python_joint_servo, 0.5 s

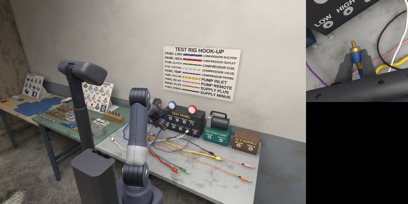R joints -21 31 91 -31 37 59, 570 127 895, 48 -14 -86, -28 -96 0, 19. Torso joints 410. Base. Camera -466 -441 1643, 77 49 -41, 52 -85 -3
arm.servo_j([-0.374, 0.544, 1.585, -0.533, 0.654, 1.026])
arm.gripper.move(0.019)
torso.move(0.410)
base.move(0.000, 0.000, 0.000)

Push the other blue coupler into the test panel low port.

arm.servo_j([-0.313, 0.700, 1.433, -0.313, 0.514, 0.551])
arm.gripper.move(0.000)
